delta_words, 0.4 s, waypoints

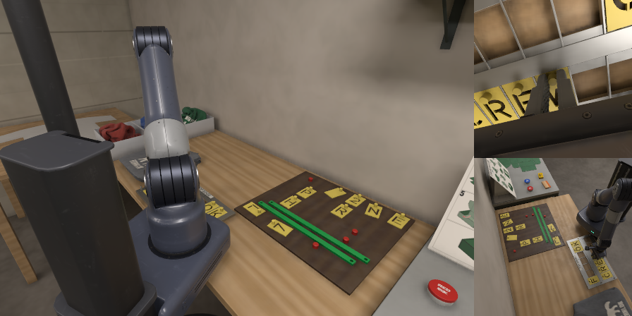R -240 596 838, 3 100 0, 64 -2 -77, 14. Base. Camera 625, -1 45 89, 100 1 0

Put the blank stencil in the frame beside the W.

R right 1 up 5 tipaway 0 open 18 B500500500
